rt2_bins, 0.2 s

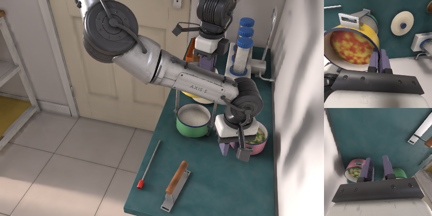R 522 -216 99, 0 0 -100, -73 -69 0, 26. L 356 -73 219, 0 1 -100, -5 100 1, 6. Base. Camera 653 -719 681, -43 60 -67, 81 59 1

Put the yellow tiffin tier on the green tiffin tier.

0 128 128 128 128 128 128 185 128 128 125 127 128 128 255 128 128 128
